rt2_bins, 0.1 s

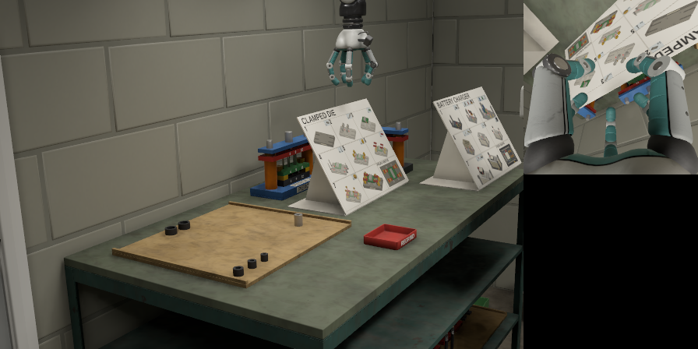R 697 27 345, 1 0 -100, 100 1 1, 80, tips 0 -48 147, 45 -15 147, 28 38 147, -28 39 147, -45 -15 147. Base. Camera -246 1784 544, 58 -78 -23, -81 -58 -4

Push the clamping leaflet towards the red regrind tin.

0 131 133 120 128 129 128 126 128 128 128 128 128 128 128 128 128 128 128 128 128 128 128 128 128 128
